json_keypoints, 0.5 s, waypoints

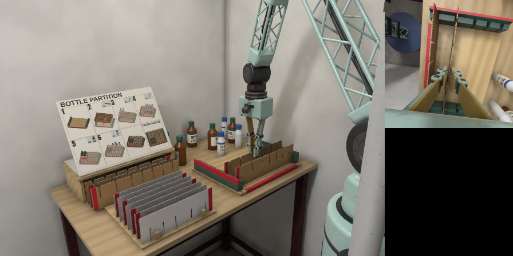R 600 -198 106, 0 -1 -100, 100 0 0, 12. Camera -198 757 620, 75 -58 -31, -62 -78 -4
{"arm": {"points": [599.6, -197.2, 226.0, 583.6, -197.8, 106.0, 615.6, -197.8, 106.0]}}

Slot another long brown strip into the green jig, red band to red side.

{"arm": {"points": [612.6, -156.0, 272.9, 596.8, -158.2, 152.8, 628.8, -158.2, 152.9]}}
